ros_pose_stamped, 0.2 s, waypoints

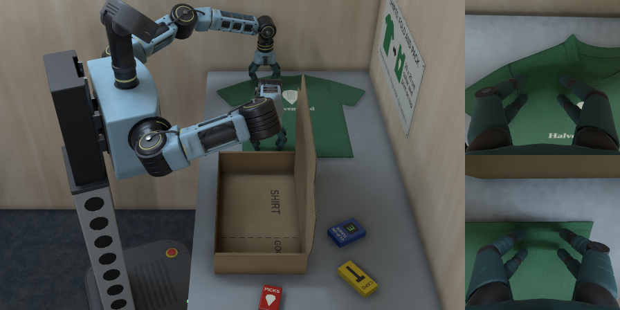R 473 -29 26, 0 0 -100, -94 35 0, 50, tips 19 -33 131, 19 33 131, -19 33 131, -19 -33 131. L 612 335 26, 0 0 -100, 94 -35 0, 49, tips 19 33 131, 19 -32 131, -19 -32 131, -19 32 131. Base. Camera -111 -1324 1222, 25 71 -66, 94 -34 -1
right_pose: {position: {x: 0.4733, y: -0.0290, z: 0.0262}, orientation: {x: 0.568, y: -0.823, z: 0.001, w: 0.003}}
right_gripper: {position: 0.0500}
right_thumb: {thumb_x: 0.0186, thumb_y: -0.0332, thumb_z: 0.1312}
right_index: {index_x: 0.0186, index_y: 0.0329, index_z: 0.1313}
right_middle: {middle_x: -0.0186, middle_y: 0.0325, middle_z: 0.1313}
right_ring: {ring_x: -0.0186, ring_y: -0.0329, ring_z: 0.1313}
left_pose: {position: {x: 0.6117, y: 0.3349, z: 0.0265}, orientation: {x: -0.822, y: -0.570, z: 0.000, w: 0.000}}
left_gripper: {position: 0.0489}
left_thumb: {thumb_x: 0.0186, thumb_y: 0.0327, thumb_z: 0.1308}
left_index: {index_x: 0.0186, index_y: -0.0325, index_z: 0.1308}
left_middle: {middle_x: -0.0186, middle_y: -0.0325, middle_z: 0.1308}
left_ring: {ring_x: -0.0186, ring_y: 0.0323, ring_z: 0.1308}
base: {forward: 0.0000, left: 0.0000, turn_left: 0.000}

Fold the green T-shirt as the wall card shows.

right_pose: {position: {x: 0.4737, y: -0.0289, z: 0.0221}, orientation: {x: 0.572, y: -0.820, z: 0.001, w: 0.002}}
right_gripper: {position: 0.0502}
right_thumb: {thumb_x: 0.0186, thumb_y: -0.0326, thumb_z: 0.1312}
right_index: {index_x: 0.0186, index_y: 0.0333, index_z: 0.1313}
right_middle: {middle_x: -0.0186, middle_y: 0.0329, middle_z: 0.1314}
right_ring: {ring_x: -0.0186, ring_y: -0.0333, ring_z: 0.1313}
left_pose: {position: {x: 0.6117, y: 0.3345, z: 0.0214}, orientation: {x: -0.822, y: -0.570, z: -0.001, w: 0.000}}
left_gripper: {position: 0.0495}
left_thumb: {thumb_x: 0.0186, thumb_y: 0.0329, thumb_z: 0.1308}
left_index: {index_x: 0.0186, index_y: -0.0329, index_z: 0.1308}
left_middle: {middle_x: -0.0186, middle_y: -0.0328, middle_z: 0.1308}
left_ring: {ring_x: -0.0186, ring_y: 0.0327, ring_z: 0.1308}
base: {forward: -0.0002, left: -0.0001, turn_left: 0.000}
